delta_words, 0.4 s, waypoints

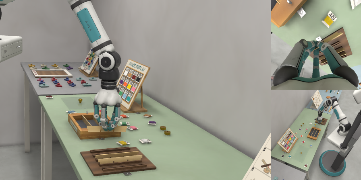R -83 445 1362, 0 100 0, 36 0 -93, 12, tips 0 -11 146, 8 -2 149, 8 13 146, -8 13 146, -9 -2 147. Base. Camera 1394, 1 21 98, 100 -6 0

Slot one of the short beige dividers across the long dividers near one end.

R left 52 up 3 away 148 tipaway 1 tipleft 1 close 12t500504498i494504497m498495498r502495498l505503497 B500500500
